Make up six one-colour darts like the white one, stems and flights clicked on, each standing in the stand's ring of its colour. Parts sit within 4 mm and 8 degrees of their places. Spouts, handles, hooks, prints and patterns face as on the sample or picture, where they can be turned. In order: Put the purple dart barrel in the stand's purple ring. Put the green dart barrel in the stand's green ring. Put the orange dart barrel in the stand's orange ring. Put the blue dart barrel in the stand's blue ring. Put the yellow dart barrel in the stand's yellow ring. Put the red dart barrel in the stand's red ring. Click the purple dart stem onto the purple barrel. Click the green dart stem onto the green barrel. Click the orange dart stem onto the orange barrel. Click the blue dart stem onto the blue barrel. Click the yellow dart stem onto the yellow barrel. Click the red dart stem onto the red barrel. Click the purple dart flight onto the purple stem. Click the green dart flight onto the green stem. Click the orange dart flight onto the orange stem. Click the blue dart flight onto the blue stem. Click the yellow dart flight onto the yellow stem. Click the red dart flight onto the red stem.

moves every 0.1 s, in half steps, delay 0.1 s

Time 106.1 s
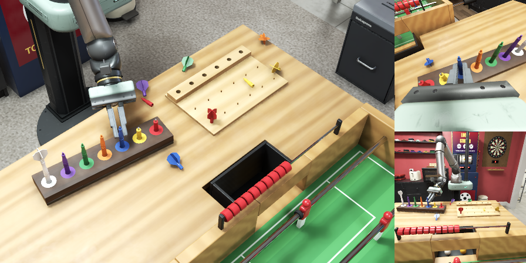C549 R451766472523554419404500473010e411653548

hold
R500500500
R499496499
R497486506
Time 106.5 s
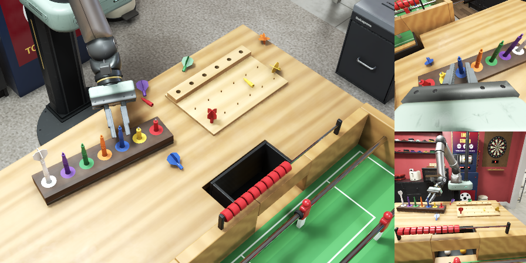C549 R451766472523554419404501473023e411652548

R497472516
R497462521501500499500
R503460527503504494503
R529468540511514475500
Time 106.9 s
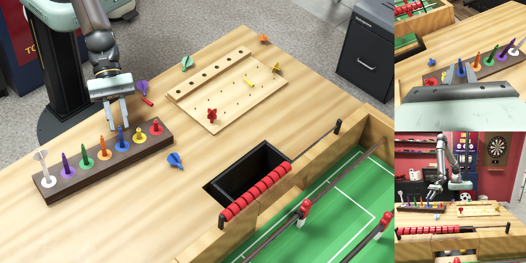C549 R450760475523555419404501474023e410647553

R562478551522526455500
R577486555530534443500
R584492557532536440500
R584496554532538440500e501500499
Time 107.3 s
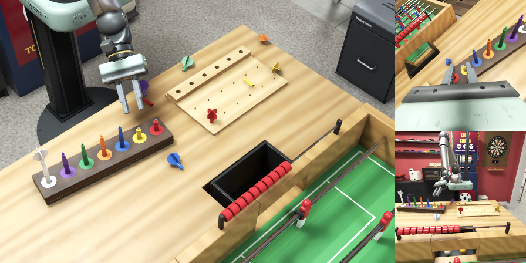C549 R461755486526559424406532493026e411642559

R583498551532540440500e501506490
R581500551534542442500e506510487
R583502551534542444500e511514485
R583504551535542446500
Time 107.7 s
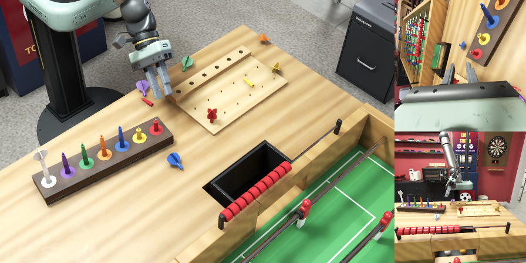C549 R479754497532565431433567532026e412643558

R583506551535544446500
R583506548534546447500
R583510548534548450500
R582512550534548450500e529544462
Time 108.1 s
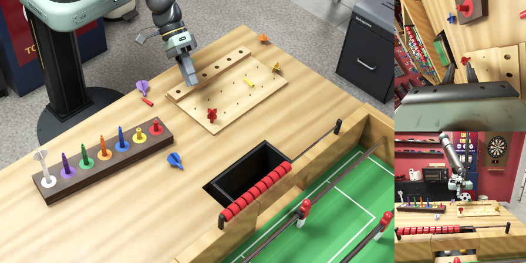C549 R498755509537569437479572567026e416648553

R585512549533550452500e532550462
R583514548533552452500e544556467
R583518548532554453500e552560472
R580522545530556455500e560564476
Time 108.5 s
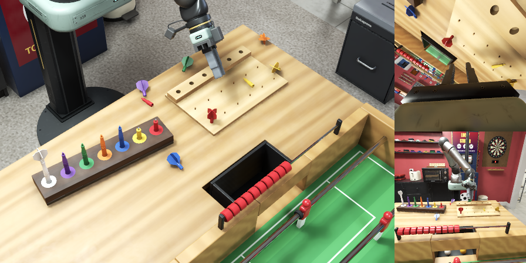C549 R516758520539571441532549581026e424659546

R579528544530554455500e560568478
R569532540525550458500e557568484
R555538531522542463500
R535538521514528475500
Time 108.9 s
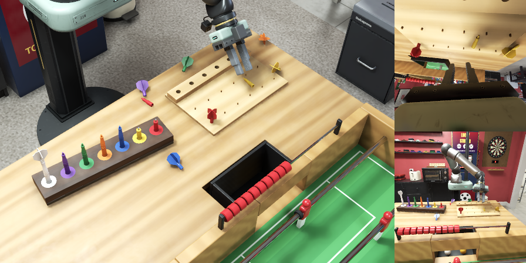C549 R533764529539571441574514566026e438673541

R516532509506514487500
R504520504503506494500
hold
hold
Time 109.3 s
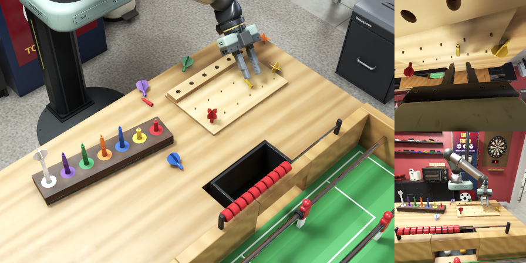C549 R538771533539571441583500555026e443682540

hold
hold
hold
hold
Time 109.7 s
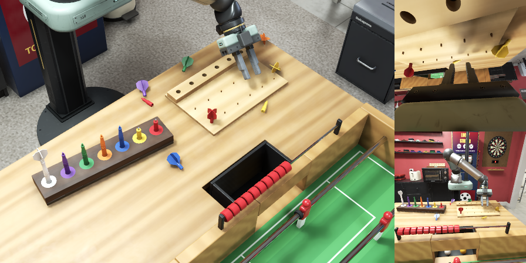C549 R538771532539570441584500555026e443682540

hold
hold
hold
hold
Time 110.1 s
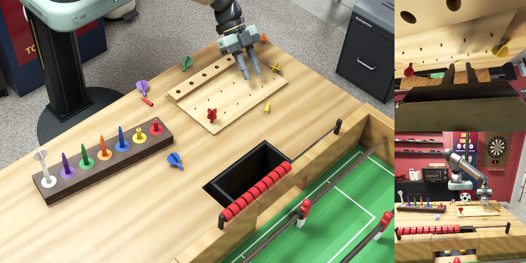C549 R538771532539570441584500555026e443682540

R491470510512500508533
R479444524525500517500
R468446538540500525500e463462499
R463468547550500531500e467490489
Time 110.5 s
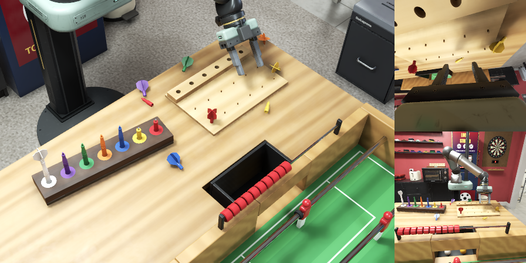C549 R535765535534578447584500555059e440676541

R470494540543498528500
R482514526528498517500
R492516512513500509500
hold
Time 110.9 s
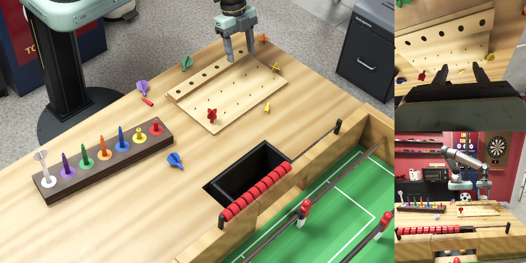C549 R529762543519594473583500556059e435676539

R499502501
hold
hold
hold
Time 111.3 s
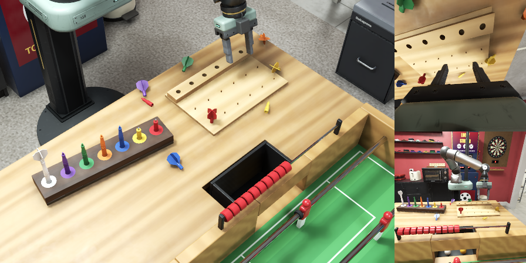C549 R528763543517595474583500555059e436677538

R514486472493520502466
R531476442483540504500
R541482424475554504500
R544496413468562503500e591530542
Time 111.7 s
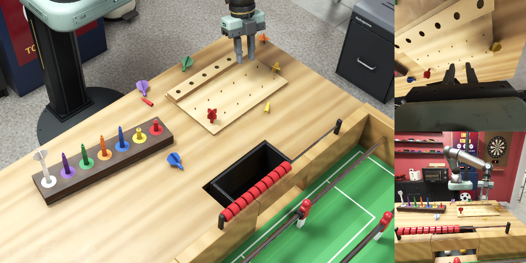C549 R532761537511594467591504542025e441676542

R549514407460566496500e602556546
R548528408456566492500
R540540426459554492500
R531550445467538492500
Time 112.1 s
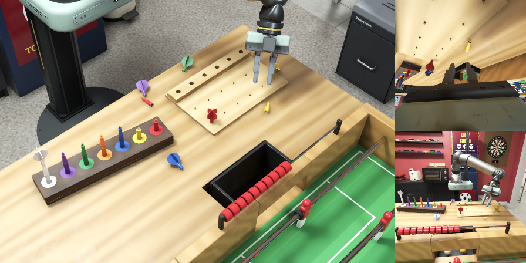C549 R543764516488579440599506488025e462687552

R517548467478522494500
R505540486489510498500
R500522497
R501508499499500499500
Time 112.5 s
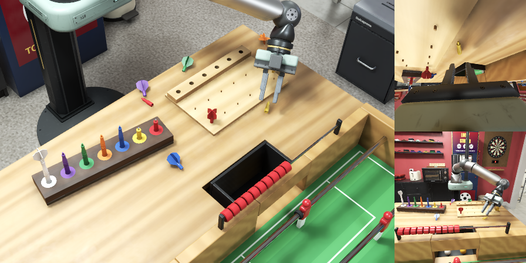C549 R546773510481571432596501473025e472701559

hold
hold
R500514503
R500526503
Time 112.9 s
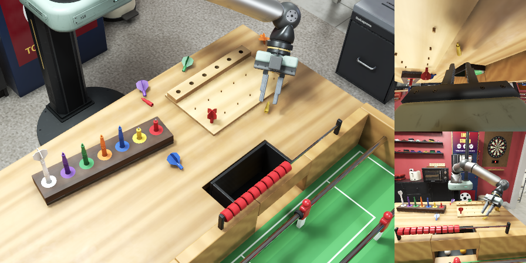C549 R546774509481571432596500473025e473702559

R500532503
R500528500
R500522500
R500518500
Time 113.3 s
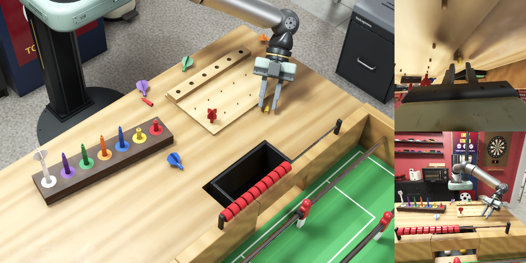C549 R546780510481571432596500473025e473705559

R500510500
R500506500
hold
R499502499500500500474
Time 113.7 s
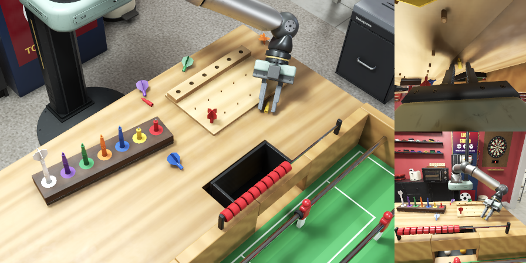C549 R546782510481571432596500473025e474707559

hold
R501502499
hold
hold
hold
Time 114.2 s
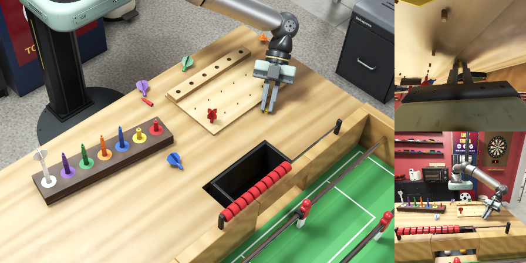C549 R546782510481571432596500473010e474707559

R499486499501496501500
R493468496502492504500
R473450489504476514500
R452444484507456528500
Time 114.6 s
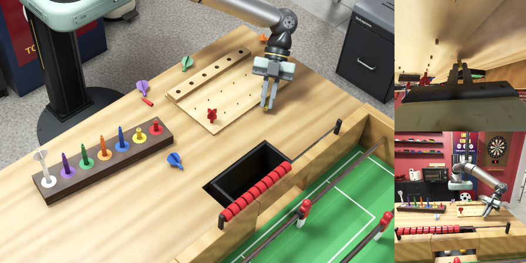C549 R545777509483571432598503478010e472704558

R438446476508444536500
R434454475508438539500
R431464475505436542500e415426463
R431468475502436542500
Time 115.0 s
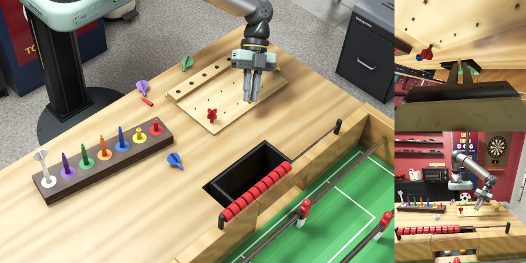C549 R531766504494571430593530521010e457685549

R434474475499436543500
R434478475498436544500
R432480477494436546500
R434482475491438546500
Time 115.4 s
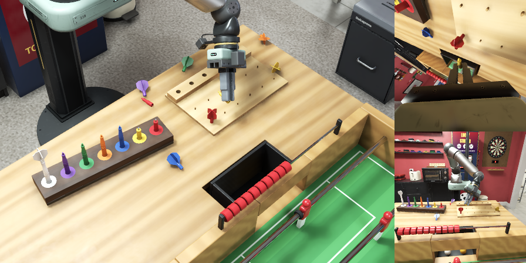C549 R516761499506569428557557559010e441671545

R434484475490440547500
R434486475490440547500e444458509
R434488478488442549500e447460511
R434490478487442550500e456462516
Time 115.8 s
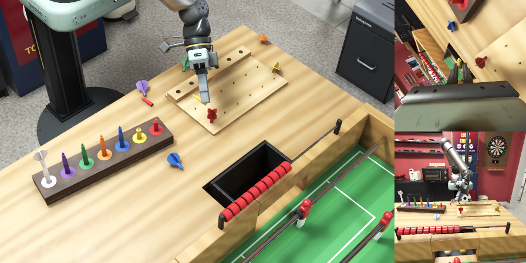C549 R502757493515567427503573568010e427660546

R437492478486444552500e463464520
R435492476484446553500e467466522
R437494478483446555500
R437496478485448556500
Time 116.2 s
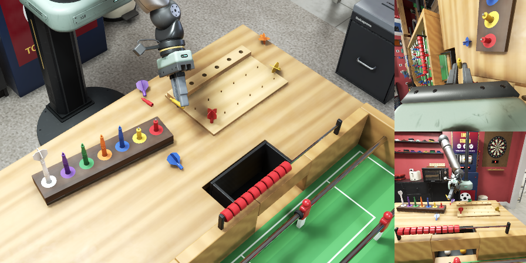C549 R487756488520565427448570548010e419652550

R438498479485450556500
R438500479485450556500
R438504479486450557500
R441506479486450557500
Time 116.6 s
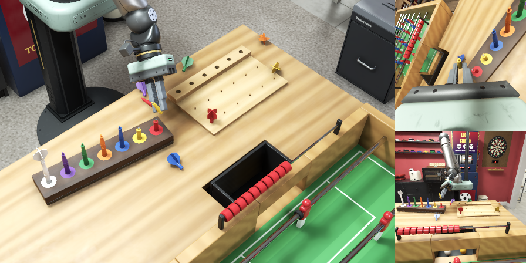C549 R474755483521565427410543512010e415646555

R448508483486454552500
R455512487487460547500
R468520490490472534500
R484524494495482520500e495514482
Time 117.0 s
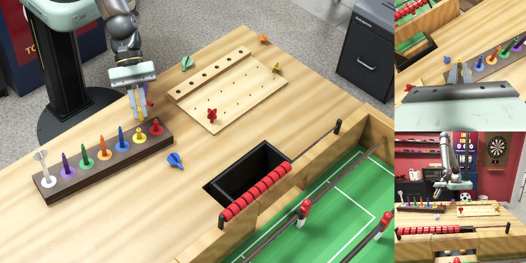C549 R463758480520565427403506478010e414644557

R494518497498492509500e495510485
hold
hold
hold
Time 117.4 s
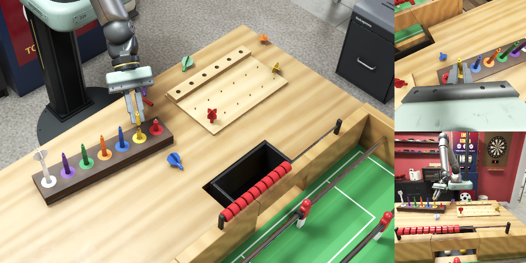C549 R462761479521565427404499472010e414646555

R499506501
R497510503
R497512503
R500510500
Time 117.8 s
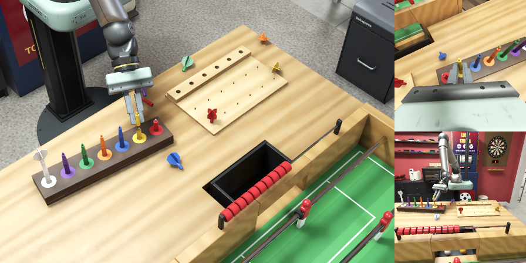C549 R461762480521565427404499473010e414647554

R501508499
R500506497
R500506497
R501506496
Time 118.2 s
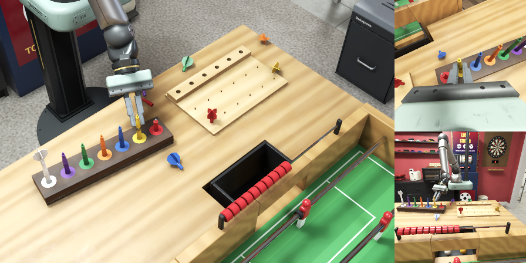C549 R461764479521565427404499473010e414648553

R500506497
R500506500
R499506501
R500508503
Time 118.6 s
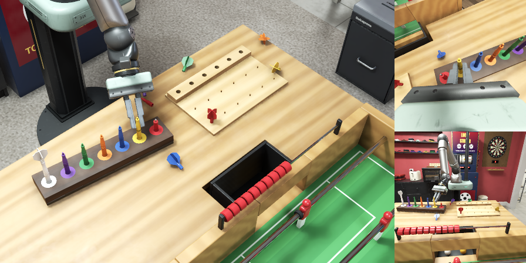C549 R461765479521565427404500473010e414649551

hold
hold
hold
R500510500
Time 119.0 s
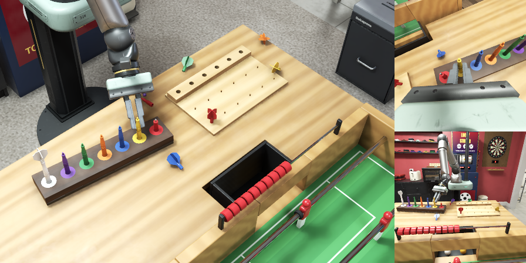C549 R461766479521565426404499473010e414650551

R500516500
R499524501
R499530501
hold
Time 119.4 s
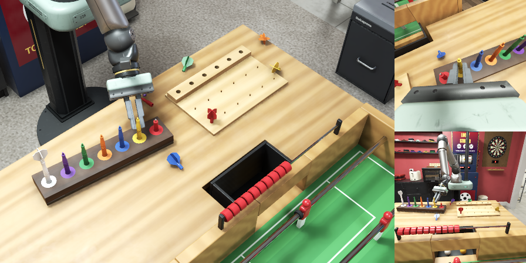C549 R461766479521562425404499473010e414650550

R499528501
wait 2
R499518501
R499508501
R499504501
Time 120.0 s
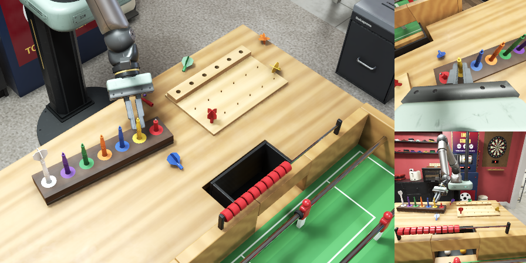C549 R461766479521563425404500473010e414651550

R499502501504500501513
hold
hold
hold
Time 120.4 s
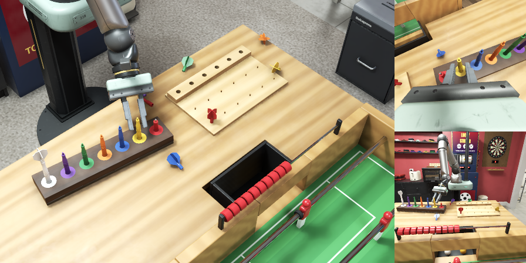C549 R461766479521565426404500473023e414650551

R500496500
R499486507
R498472514
R497464521504508490500
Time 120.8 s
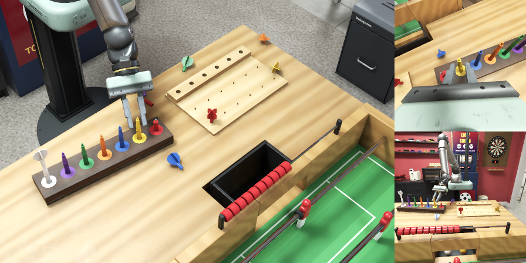C549 R461764480521565427404500473023e414649552

R497466527507520477503
R499478534511534461500
R505488537513546450500e469492504
R505492534514550445500
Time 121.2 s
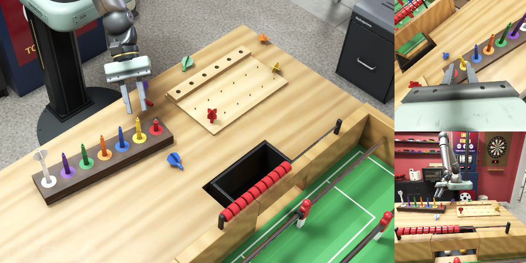C549 R461758487521565427403522492026e411643557

R505498534515550444500
R505500534517550442500
R506504532520548442500
R506506532522546442500
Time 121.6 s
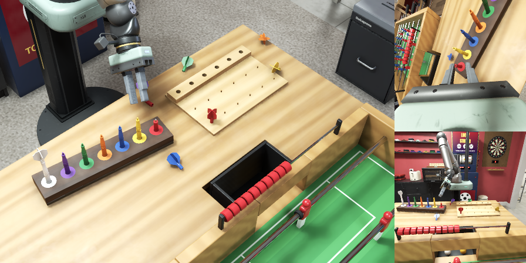C549 R462757494520565427421555527026e405643557

R507508531525544442500e457512482
R507508531528544445500e451516480
R506510529530544446500
R507512531533544446500
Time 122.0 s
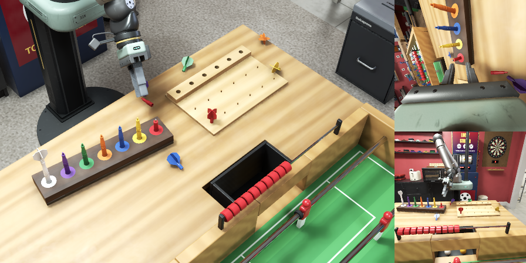C549 R463759501526570433471571564026e396646553

R509514529535544446500
R509516529536546449500
R509518529537546450500e438548471
R509520529539544451500e432556468
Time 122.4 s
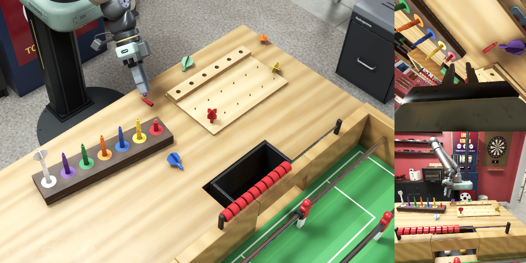C549 R465762508533575443523553582026e385651548

R506524527541544454500e435562468
R507530525540540458500
R505534521536536466500
R504536514524526476500
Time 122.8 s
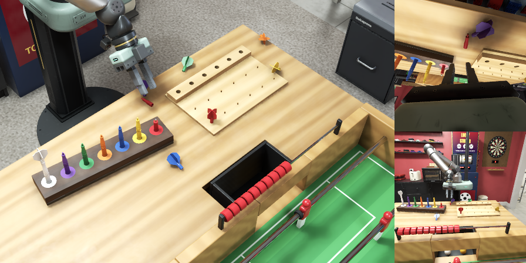C549 R466768514542578454561513578026e371665541

R503534508514514488500
R502522504507504495500
R501506501501500499500
hold
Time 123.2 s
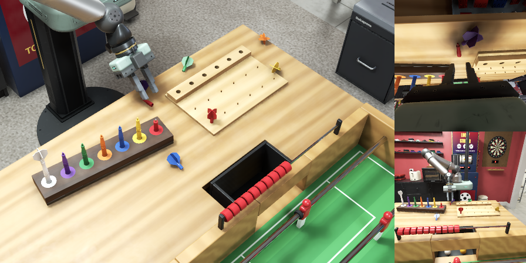C549 R467774515545579458569500573026e366676537

hold
R499514499
R497526500500498500500
R497530500500496500500
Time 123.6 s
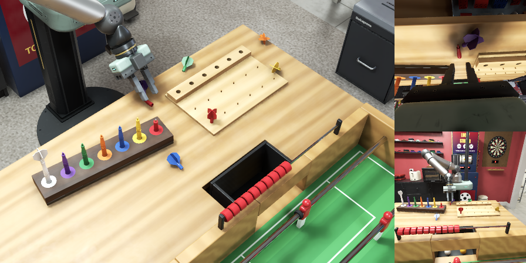C549 R467776515545579458569500573026e366677536

R500528500
R500524500
R500518500
R500510500
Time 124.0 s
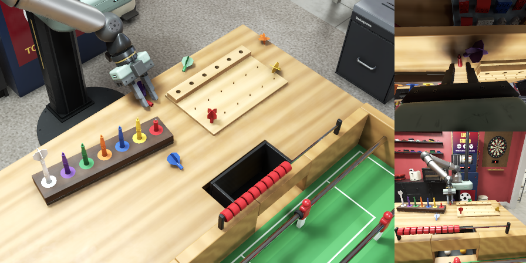C549 R466781516545579459567500574026e366683534

R500506500
hold
hold
R500502500500500500474
